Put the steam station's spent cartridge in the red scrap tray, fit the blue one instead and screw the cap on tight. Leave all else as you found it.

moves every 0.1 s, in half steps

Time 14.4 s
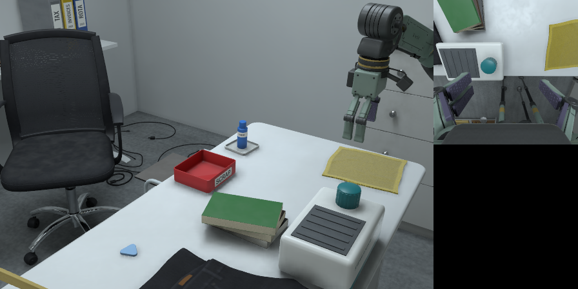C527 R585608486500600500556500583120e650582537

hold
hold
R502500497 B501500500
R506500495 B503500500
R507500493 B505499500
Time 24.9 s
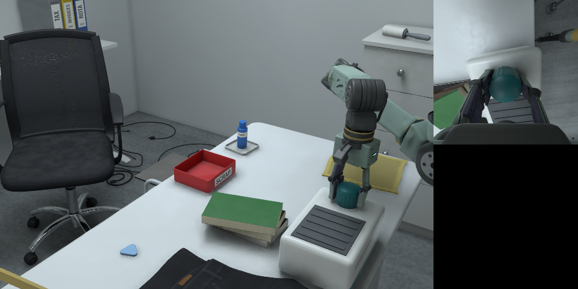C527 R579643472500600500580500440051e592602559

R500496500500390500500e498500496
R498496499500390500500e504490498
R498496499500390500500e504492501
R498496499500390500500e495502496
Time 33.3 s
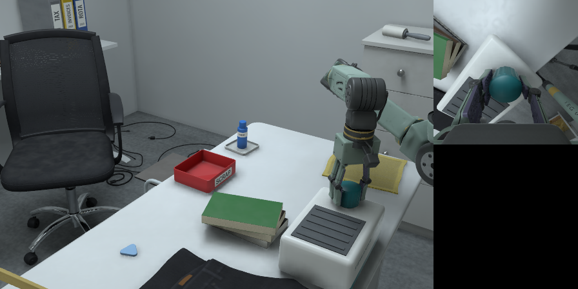C527 R579642472500600500597500526052e591602558

R500496497500388500500e503494502
R500496497498386499500e501496498
R500496497498386499500e503494500
R501496498500388500500e498500499
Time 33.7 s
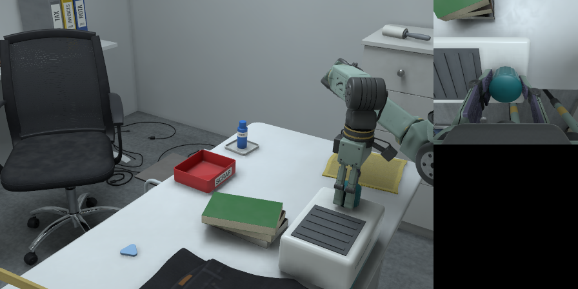C527 R579642472500600500546500589052e592601559

R501496498500388500500e500498497
R501496498501388498500e498498499
R501496498501388498500e498496499
R501496498501384498500e496500499
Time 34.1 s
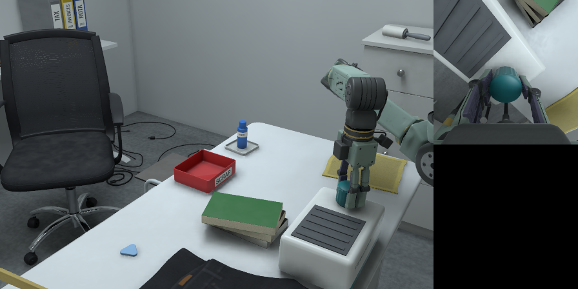C527 R578642472500600500465500594052e591602559

R501496498500388500500e486514495
R501496498500404500500
R501496498500448500500
hold
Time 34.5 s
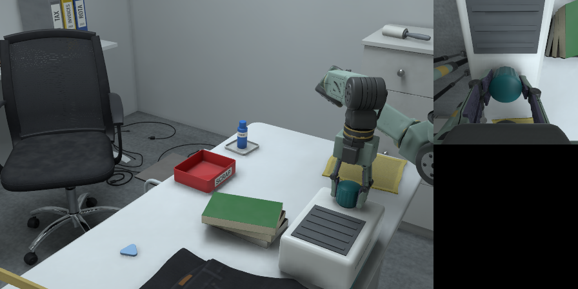C527 R578642472500600500416500554052e587607558

hold
R500500500
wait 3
R500500500500500500510
R500500500500500500509
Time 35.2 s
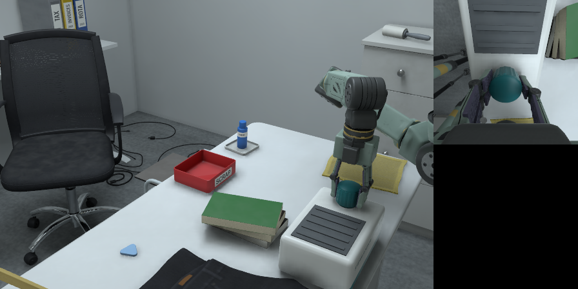C527 R578642472500600500415500553052e587607558

hold
hold
hold
R500498500500530500500
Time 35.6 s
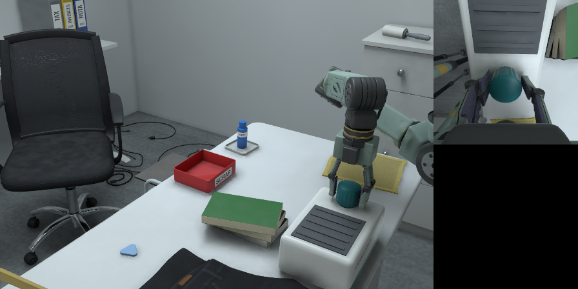C527 R578642472500600500415500553061e587607558

R500498500500574500500
R501498498500602500500e551428508
R500498500500610500500
R500498500500614500500e539450501
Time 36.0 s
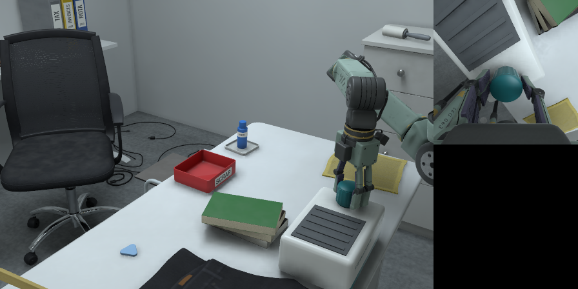C527 R579641472500600500466500594061e596594559

R500500500500614500500e519478501
R500500500500612500500e503496502
R500500500499612502500e503498502
R500500500499614502500e502500501
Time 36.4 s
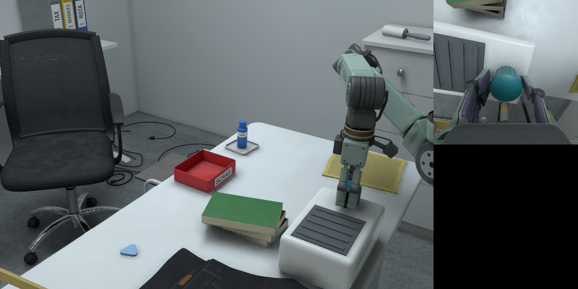C527 R579641472500600500548500588061e599591559

R500500500500610500500e502500501
R500500500500614500500e499502502
R500500500500612500500e496506502
R500500500500614500500e492510501
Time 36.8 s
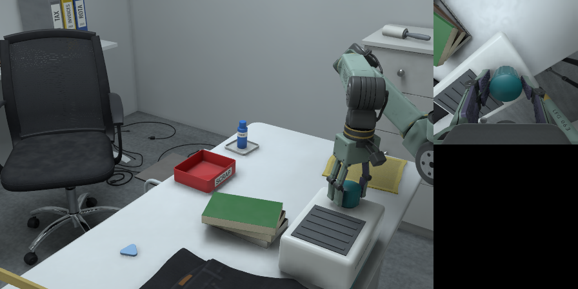C527 R579641472500600500597500525061e599591559

R500502500500614500500e499504502
R500500500500614500500e500500500
R500500500500614500500e504496501
R500500500499612502500e503498500
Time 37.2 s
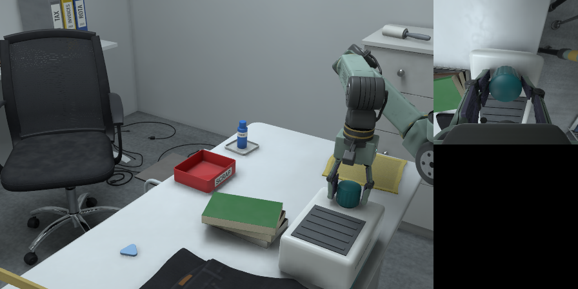C527 R579642472500600500583500444061e599591559

R500500500500612500500e502500501
R500500500500612500500e500500500
R500502500500610500500e496504499
R500500500500612500500e500500500
